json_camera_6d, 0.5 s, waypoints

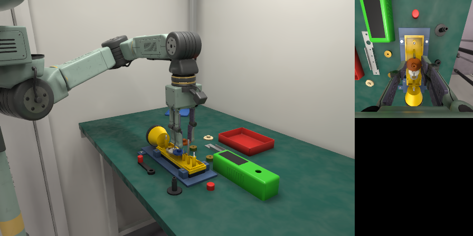R 18 53 730, 2 95 32, -84 18 -51, 34. Base. Camera 376, -2 -95 -31
{"arm": {"position": [0.018, 0.053, 0.730], "rotation": [0.539, 0.258, -0.802, -0.842, 0.182, -0.508], "gripper": 0.034}, "base": [0.000, 0.000, 0.000]}

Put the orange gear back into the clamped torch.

{"arm": {"position": [0.019, 0.070, 0.736], "rotation": [0.540, 0.255, -0.802, -0.841, 0.183, -0.508], "gripper": 0.025}, "base": [0.000, 0.000, 0.000]}
